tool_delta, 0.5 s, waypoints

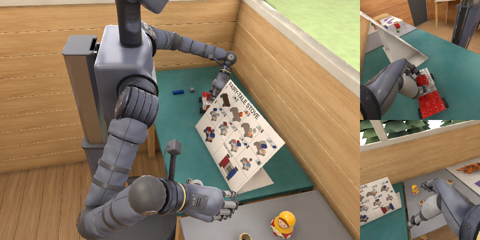R 110 580 390, 24 71 66, 94 0 -35, 96, tips 15 -12 123, 21 106 124, 4 106 125, -13 107 122, -28 104 102. L 206 856 1151, -39 92 -1, 1 2 100, 14, tips 17 -27 124, 16 -66 125, 6 -45 63, -11 -43 56, -22 -42 51. Base. Camera 1723, 3 67 74, 100 -5 0

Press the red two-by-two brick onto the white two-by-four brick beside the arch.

R502502501500500500500t500500500 L497502506499499499486t502465486i506533485m500501500r500500500l500500500 B500500500
